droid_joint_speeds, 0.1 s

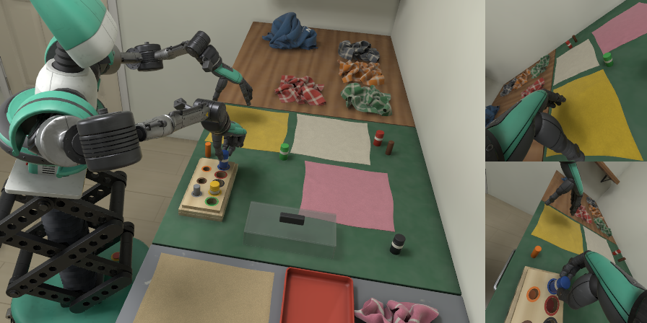R joints -29 129 44 123 107 -35 9, 471 -99 922, -2 0 -100, 63 77 -1, 18, tips 15 30 124, 24 63 125, 6 63 125, -10 43 56, -22 42 51. L joints 71 48 -45 121 49 -98 53, 527 160 939, 0 0 -100, -100 0 0, 96, tips 15 12 123, 21 -106 124, 4 -106 125, -13 -107 122, -28 -104 102. Torso joints 169. Base. Camera 327 -1072 1643, 16 78 -60, 99 -16 5

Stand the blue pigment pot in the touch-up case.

[-0.05, 0.06, -0.03, 0.00, -0.08, 0.09, 0.07, 0.97, 0.000, 0.000, 0.000, 0.000, 0.000, 0.000, 0.000, 0.000, 0.000, 0.000, 0.000, 0.000, 0.000, 0.000, 0.000, 0.00, 0.00, 0.00, 0.00, 0.00, 0.00, 0.00, 0.00, 0.000, 0.000, 0.000, 0.000, 0.000, 0.000, 0.000, 0.000, 0.000, 0.000, 0.000, 0.000, 0.000, 0.000, 0.000, 0.000, 0.000, 0.000, 0.00]
